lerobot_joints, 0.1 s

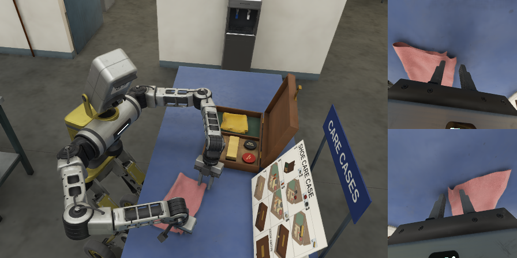R joints 101 46 -104 89 110 -77 -51, 485 -197 25, -4 25 -97, -100 -2 4, 34. L joints 94 23 -93 84 103 -77 -29, 481 29 25, -4 -25 -97, 100 1 -4, 34. Torso joints 281. Base. Camera 744 -717 1037, -30 69 -66, 91 42 3
{"right_j1.pos": 101.2, "right_j2.pos": 46.3, "right_j3.pos": -104.1, "right_j4.pos": 89.4, "right_j5.pos": 110.4, "right_j6.pos": -76.8, "right_j7.pos": -51.1, "right_grip.pos": 31, "left_j1.pos": 93.9, "left_j2.pos": 23.5, "left_j3.pos": -93.5, "left_j4.pos": 84.5, "left_j5.pos": 102.8, "left_j6.pos": -76.9, "left_j7.pos": -29.2, "left_grip.pos": 31, "t1.pos": 281.2, "forward.pos": 0.0, "left.pos": 0.0, "turn_left.pos": 0.0}

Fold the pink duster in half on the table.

{"right_j1.pos": 100.0, "right_j2.pos": 46.4, "right_j3.pos": -104.3, "right_j4.pos": 89.6, "right_j5.pos": 109.4, "right_j6.pos": -75.6, "right_j7.pos": -51.1, "right_grip.pos": 31, "left_j1.pos": 92.8, "left_j2.pos": 23.6, "left_j3.pos": -93.9, "left_j4.pos": 84.8, "left_j5.pos": 101.8, "left_j6.pos": -75.8, "left_j7.pos": -29.2, "left_grip.pos": 31, "t1.pos": 281.2, "forward.pos": 0.0, "left.pos": 0.0, "turn_left.pos": 0.0}
